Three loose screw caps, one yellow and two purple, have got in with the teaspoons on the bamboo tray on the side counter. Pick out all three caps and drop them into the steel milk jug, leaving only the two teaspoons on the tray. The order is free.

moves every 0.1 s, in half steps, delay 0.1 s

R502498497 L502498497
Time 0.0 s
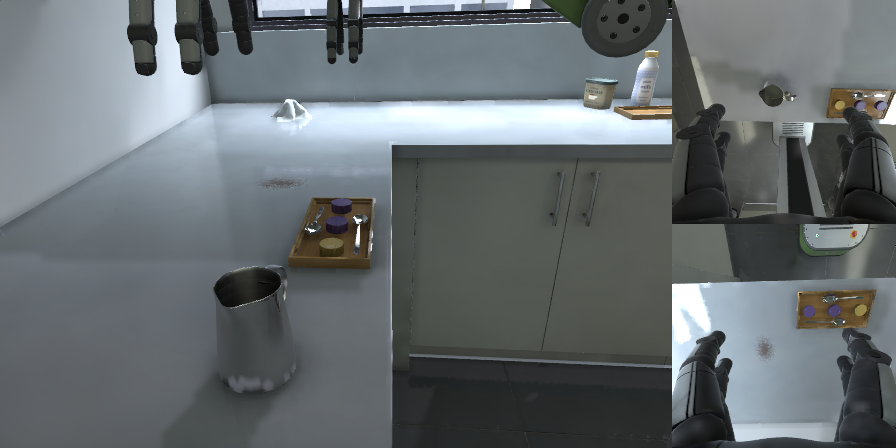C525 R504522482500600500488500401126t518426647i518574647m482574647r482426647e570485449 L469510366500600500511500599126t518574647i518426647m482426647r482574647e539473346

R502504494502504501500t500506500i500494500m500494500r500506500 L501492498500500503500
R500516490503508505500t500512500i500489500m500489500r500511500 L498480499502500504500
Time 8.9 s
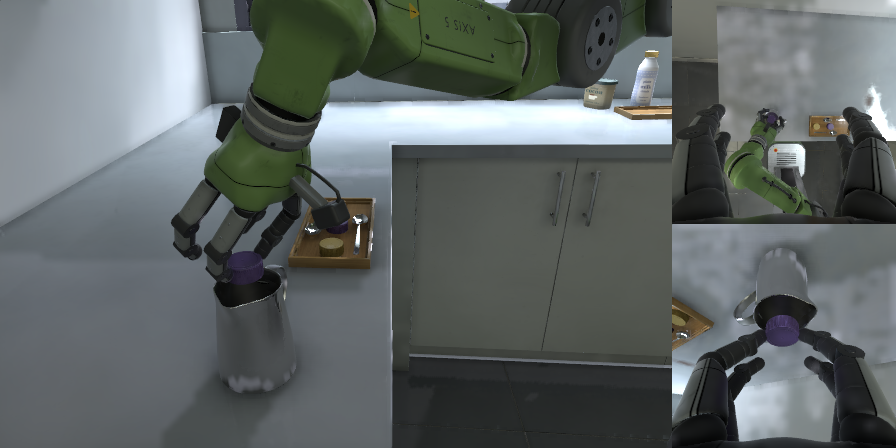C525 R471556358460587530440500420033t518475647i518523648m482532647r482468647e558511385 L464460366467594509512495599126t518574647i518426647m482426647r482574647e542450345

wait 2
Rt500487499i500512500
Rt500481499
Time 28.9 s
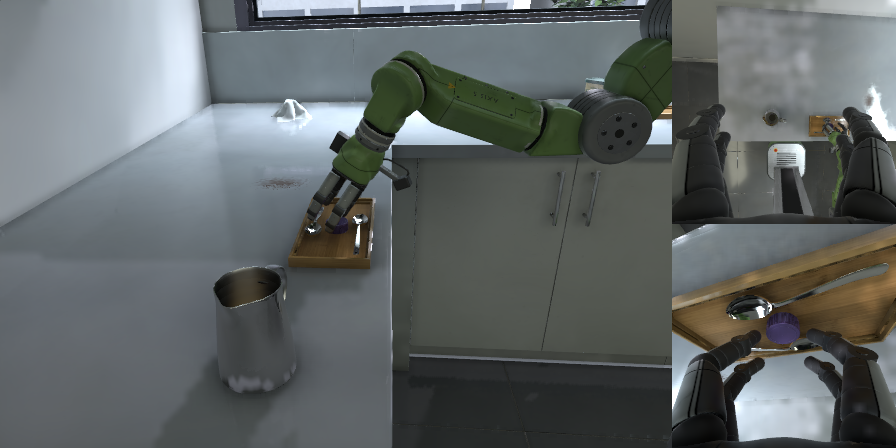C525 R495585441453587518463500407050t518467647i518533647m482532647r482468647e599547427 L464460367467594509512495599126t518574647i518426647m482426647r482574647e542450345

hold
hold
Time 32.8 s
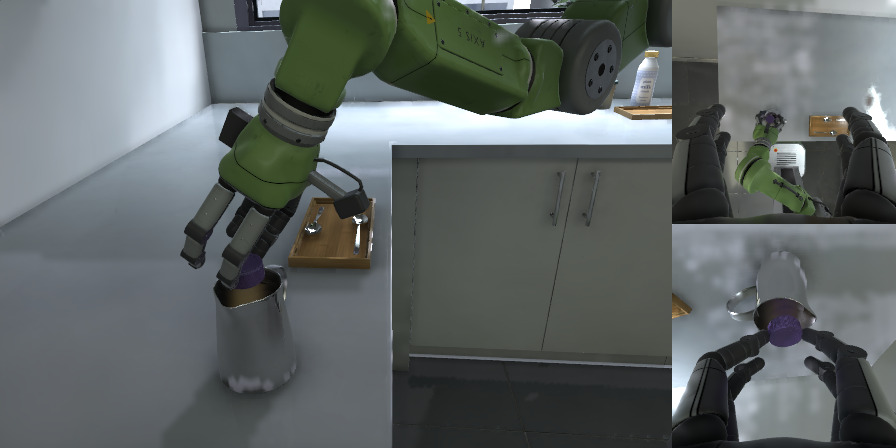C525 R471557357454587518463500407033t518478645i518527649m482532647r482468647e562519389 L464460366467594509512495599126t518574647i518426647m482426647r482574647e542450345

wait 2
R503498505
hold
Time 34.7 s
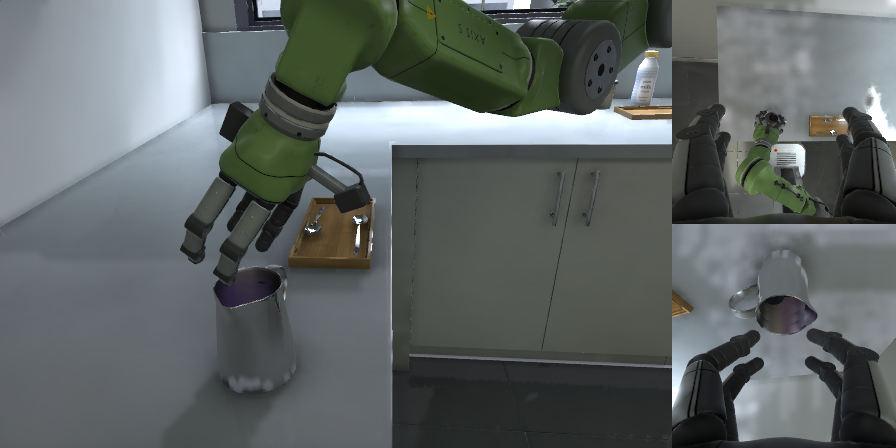C525 R472553357453587518464500407058t518463647i518537647m482537647r482463647e562519390 L464460366467594509512495599126t518574647i518426647m482426647r482574647e542450345

R526434513
R541434519
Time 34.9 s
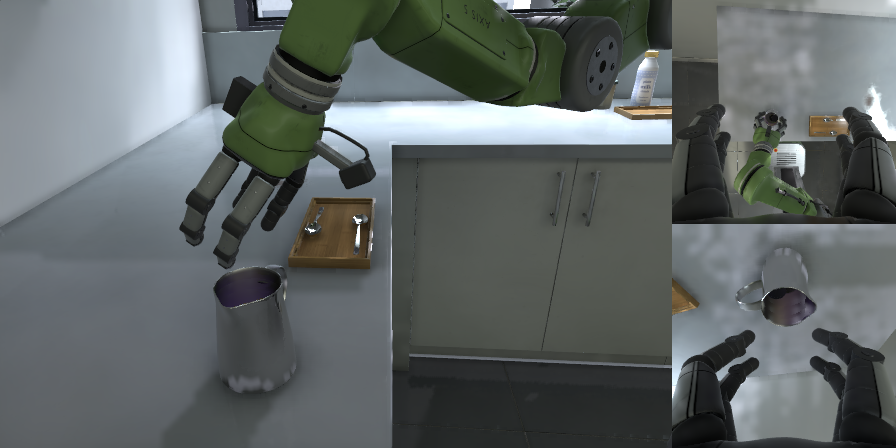C525 R474546359453587518464500407065t518460647i518541647m482540647r482460647e563518390 L464460366467594509512495599126t518574647i518426647m482426647r482574647e542450345

R551446525
R550460524
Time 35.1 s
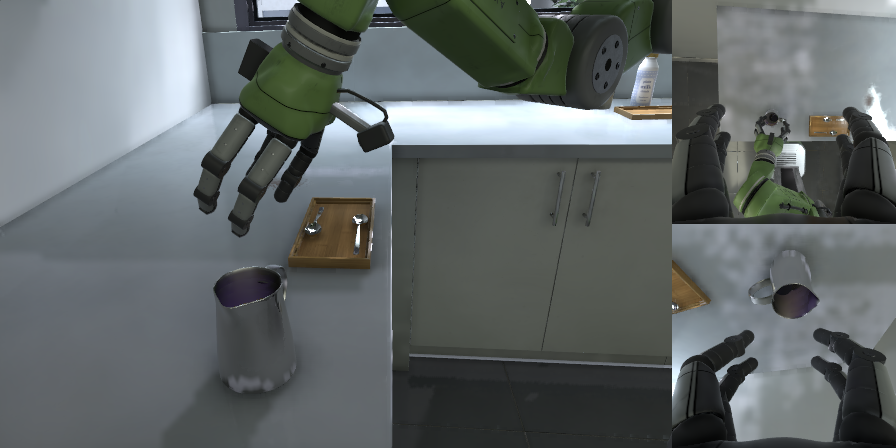C525 R480540361453586518464499407066t518459647i518541647m482541647r482459647e566519392 L464460366467594509512495599126t518574647i518426647m482426647r482574647e542450345

R542474521
R535486517
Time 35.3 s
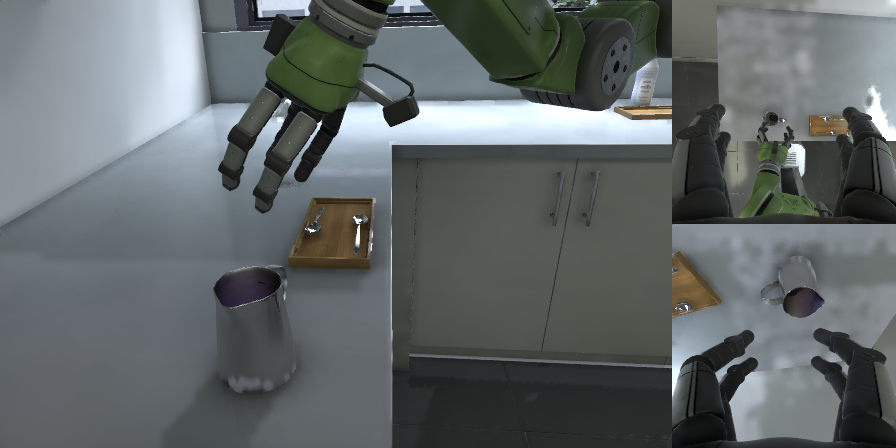C525 R484537363453586518464499407066t518459647i518541647m482541647r482459647e569520393 L464460366467594509512495599126t518574647i518426647m482426647r482574647e542450345

R526492513
R513496506
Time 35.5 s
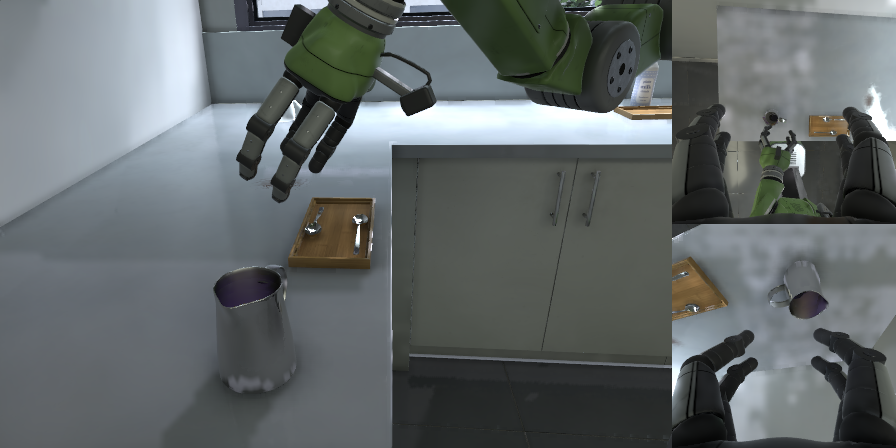C525 R487537365453587518464499407066t518459647i518541647m482541647r482459647e570520394 L464460366467594509512495599126t518574647i518426647m482426647r482574647e542450345

R506498502
hold
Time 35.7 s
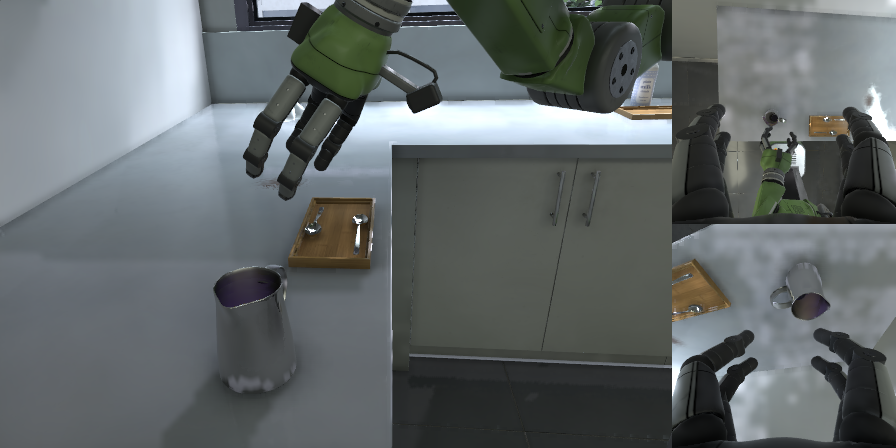C525 R487537365453587518464500407066t518459647i518541647m482541647r482459647e571520394 L464460366467594509512495599126t518574647i518426647m482426647r482574647e542450345

hold
hold
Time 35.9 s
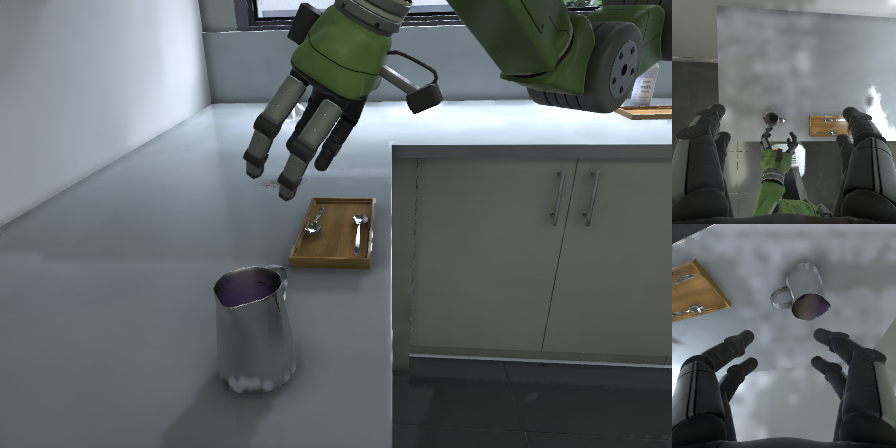C525 R487537365453587518464500407066t518459647i518541647m482541647r482459647e571520394 L464460366467594509512495599126t518574647i518426647m482426647r482574647e542450345

hold
hold
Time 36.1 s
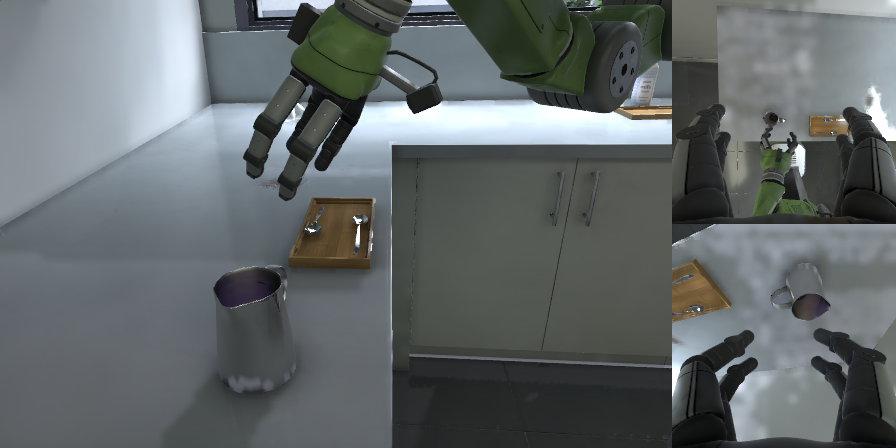C525 R487537365453587518464500407066t518459647i518541647m482541647r482459647e571520394 L464460366467594509512495599126t518574647i518426647m482426647r482574647e542450345

hold
hold
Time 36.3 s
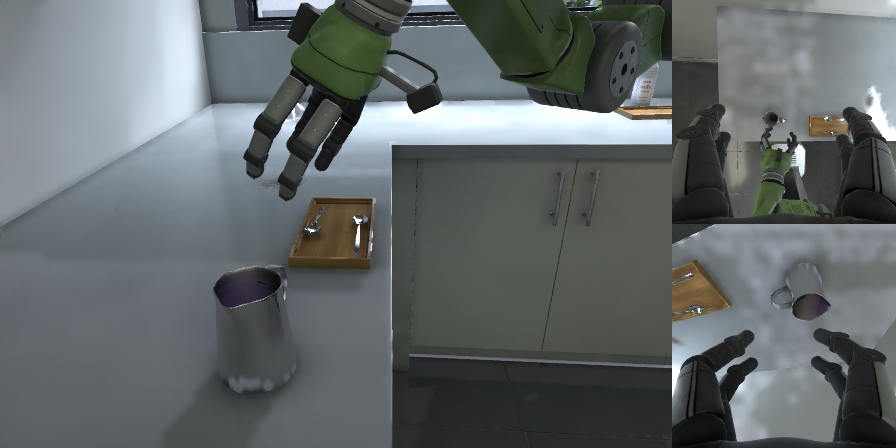C525 R487537365454587518463500407066t518459647i518541647m482541647r482459647e571520394 L464460366467594509512495599126t518574647i518426647m482426647r482574647e542450345

hold
hold
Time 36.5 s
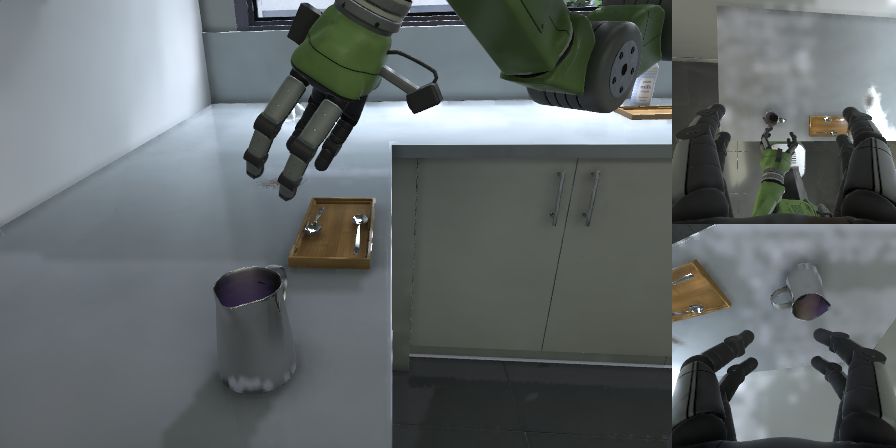C525 R487537365454587518463500407066t518459647i518541647m482541647r482459647e571520394 L464460366467594509512495599126t518574647i518426647m482426647r482574647e542450345

done
